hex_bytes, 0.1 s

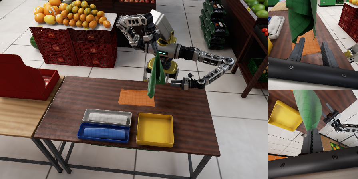R 146 687 1023, 32 92 -22, 68 -6 73, 2. L 296 970 1001, -94 22 27, 31 21 93, 40. Base. Camera 1159, 0 72 69, 100 0 0

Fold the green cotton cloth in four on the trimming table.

800800800800800800FFF7FC801846800800800A3E800800800
